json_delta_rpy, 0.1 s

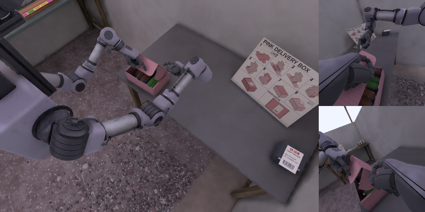R 578 -159 989, -59 58 -57, 74 67 -7, 0, tips 32 78 94, 27 112 120, 5 40 64, -11 37 59, -27 36 55. L 499 11 993, -26 -23 -94, -61 79 -2, 0, tips 33 -78 95, 27 -112 120, 5 -40 64, -11 -37 59, -27 -36 55. Base. Camera 89 -558 1810, 33 33 -88, 62 -79 -6

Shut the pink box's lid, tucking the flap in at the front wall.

{"right": {"position": {"x": 0.4, "y": 7.4, "z": -1.3}, "rotation": {"roll": 0.4, "pitch": 0.2, "yaw": 0.2}}, "left": {"position": {"x": 0.3, "y": 1.0, "z": 0.1}}}
